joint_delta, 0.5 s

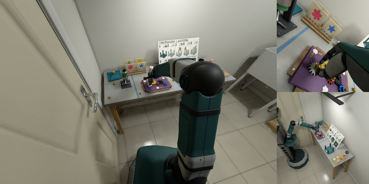R joints -15 25 103 15 0, 629 165 50, 0 0 -100, 97 26 0, 9, tips 16 30 124, 16 64 125, 7 45 63. Torso joints 473. Base. Head 8 49. Camera 17 183 622, 65 9 -75, 13 -99 0

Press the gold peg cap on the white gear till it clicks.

R500491494514500501t499499500i499502500m500499511 B500500500
